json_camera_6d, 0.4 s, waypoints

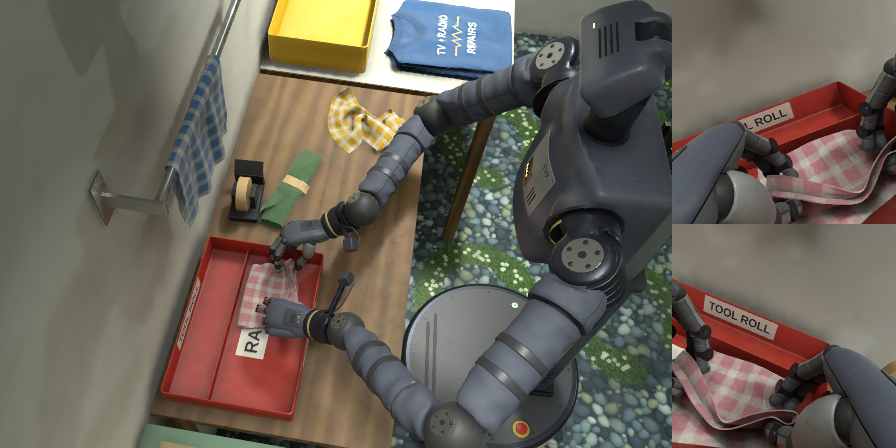R -111 96 1455, -35 76 55, -94 -28 -22, 13, tips 15 33 124, 24 61 126, 6 61 125, -10 41 64, -22 40 57. L -126 186 1397, -26 13 96, 93 28 22, 13, tips 15 -33 124, 23 -61 125, 6 -61 125, -10 -40 66, -22 -40 58. Base. Camera 2099, 3 -54 -84
{"right": {"position": [-0.111, 0.096, 1.455], "rotation": [0.012, 0.592, -0.806, -0.936, -0.277, -0.217], "gripper": 0.013, "thumb": [0.015, 0.033, 0.124], "index": [0.024, 0.061, 0.126], "middle": [0.006, 0.061, 0.125], "ring": [-0.010, 0.041, 0.064], "little": [-0.022, 0.040, 0.057]}, "left": {"position": [-0.126, 0.186, 1.397], "rotation": [0.239, -0.950, 0.200, 0.934, 0.282, 0.219], "gripper": 0.013, "thumb": [0.015, -0.033, 0.124], "index": [0.023, -0.061, 0.125], "middle": [0.006, -0.061, 0.125], "ring": [-0.010, -0.040, 0.066], "little": [-0.022, -0.040, 0.058]}, "base": [0.000, 0.000, 0.000]}

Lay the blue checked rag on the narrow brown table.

{"right": {"position": [-0.111, 0.096, 1.454], "rotation": [0.005, 0.589, -0.808, -0.942, -0.267, -0.200], "gripper": 0.028, "thumb": [0.015, 0.025, 0.124], "index": [0.024, 0.069, 0.126], "middle": [0.006, 0.069, 0.125], "ring": [-0.010, 0.041, 0.066], "little": [-0.022, 0.040, 0.059]}, "left": {"position": [-0.124, 0.186, 1.396], "rotation": [0.228, -0.953, 0.197, 0.944, 0.266, 0.193], "gripper": 0.028, "thumb": [0.015, -0.025, 0.124], "index": [0.023, -0.069, 0.125], "middle": [0.006, -0.069, 0.125], "ring": [-0.010, -0.040, 0.066], "little": [-0.021, -0.039, 0.059]}, "base": [0.000, 0.000, 0.000]}
